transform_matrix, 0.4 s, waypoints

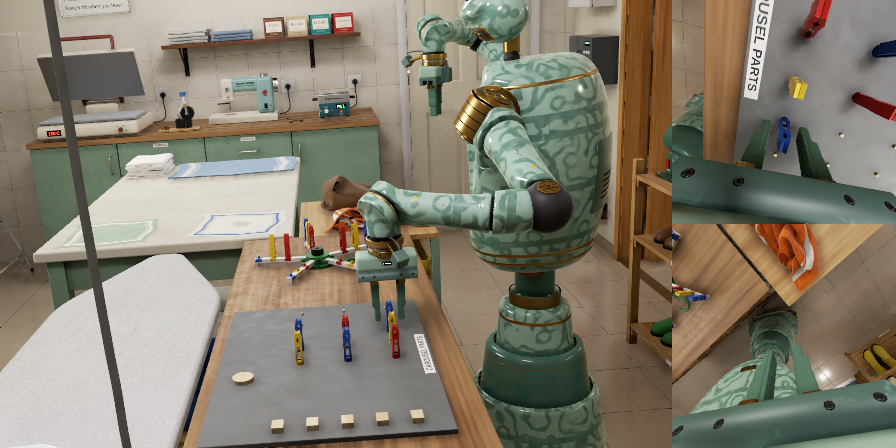R 299 -159 328, 0 0 -100, 0 -100 0, 21. L 156 563 47, -1 0 -100, 89 46 -1, 33. Base. Camera -371 1798 598, 44 -86 -27, -90 -44 -7
right matrix: 1.000 -0.001 -0.001 0.299 -0.001 -1.000 -0.001 -0.159 -0.001 0.001 -1.000 0.328; gripper: 0.021
left matrix: -0.463 0.887 -0.009 0.156 0.887 0.463 -0.004 0.563 0.001 -0.010 -1.000 0.047; gripper: 0.033
base: 0.000 0.000 0.000

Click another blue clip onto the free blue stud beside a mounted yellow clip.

right matrix: 1.000 -0.001 -0.001 0.298 -0.001 -1.000 -0.002 -0.159 -0.001 0.002 -1.000 0.328
left matrix: -0.463 0.886 -0.014 0.156 0.886 0.463 -0.001 0.563 0.005 -0.013 -1.000 0.047; gripper: 0.000
